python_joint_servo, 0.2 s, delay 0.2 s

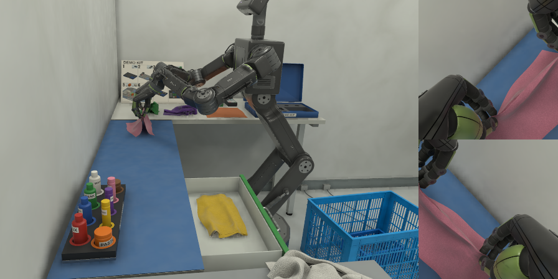R joints 48 33 -49 97 37 -74 32, 566 -148 892, 1 0 -100, 97 24 1, 0, tips 16 43 122, 21 57 125, 4 57 124, -13 53 121, -28 55 109. L joints 56 16 -60 88 29 -79 46, 570 18 893, 1 0 -100, -98 20 0, 0, tips 15 -42 123, 20 -56 125, 4 -56 124, -13 -51 122, -28 -53 110. Torso joints 430. Base. Camera 532 1642 1321, -17 -93 -32, -99 16 5
right.servo_j([0.839, 0.578, -0.848, 1.690, 0.638, -1.292, 0.556])
right.gripper.move(0.000)
right.move_thumb(0.016, 0.043, 0.122)
right.move_index(0.021, 0.057, 0.125)
right.move_middle(0.004, 0.057, 0.124)
right.move_ring(-0.013, 0.053, 0.121)
right.move_little(-0.028, 0.055, 0.109)
left.servo_j([0.983, 0.276, -1.054, 1.529, 0.499, -1.376, 0.803])
left.gripper.move(0.000)
left.move_thumb(0.015, -0.042, 0.123)
left.move_index(0.020, -0.056, 0.125)
left.move_middle(0.004, -0.056, 0.124)
left.move_ring(-0.013, -0.051, 0.122)
left.move_little(-0.028, -0.053, 0.110)
torso.move(0.430)
base.move(0.000, 0.000, 0.000)

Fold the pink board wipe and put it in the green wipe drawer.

right.servo_j([0.924, 0.582, -0.840, 1.724, 0.698, -1.383, 0.568])
right.move_thumb(0.016, 0.045, 0.122)
right.move_index(0.020, 0.054, 0.123)
left.servo_j([1.042, 0.277, -1.014, 1.582, 0.550, -1.475, 0.794])
left.move_thumb(0.015, -0.046, 0.122)
left.move_index(0.021, -0.051, 0.123)
left.move_middle(0.004, -0.055, 0.124)
left.move_little(-0.028, -0.054, 0.110)
